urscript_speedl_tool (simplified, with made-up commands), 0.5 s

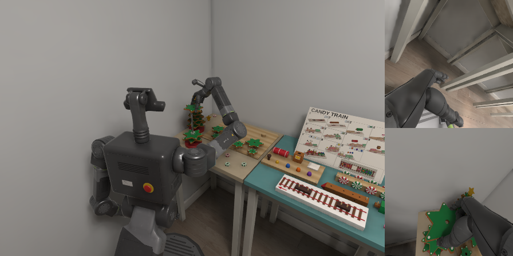R -21 545 1238, -39 92 -11, -28 0 96, 51, tips 15 2 125, 15 92 126, 6 45 63, -10 43 56, -22 42 50. L -187 1177 908, 85 22 -48, -39 -33 -86, 96, tips 15 12 123, 21 -106 124, 4 -106 125, -13 -107 122, -28 -104 102. Base. Camera 1670, -3 49 87, 100 6 0

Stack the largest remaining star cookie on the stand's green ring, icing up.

right: speedl(in_tool([0.013, 0.003, 0.020, 0.01, 0.01, -0.06]), a=5)
right: rq_move(159)
right: set_thumb([0.000, 0.000, 0.000])
right: set_index([0.000, 0.000, 0.000])
right: set_middle([0.000, 0.000, 0.000])
right: set_ring([0.000, 0.000, 0.000])
right: set_little([0.000, 0.000, 0.000])
left: speedl(in_tool([0.000, 0.000, -0.001, 0.00, 0.00, 0.00]), a=5)
left: rq_move(0)
left: set_thumb([0.000, 0.000, 0.000])
left: set_index([0.000, 0.000, 0.000])
left: set_middle([0.000, 0.000, 0.000])
left: set_ring([0.000, 0.000, 0.000])
left: set_little([0.000, 0.000, 0.000])
set_base([0.000, 0.000, 0.000])
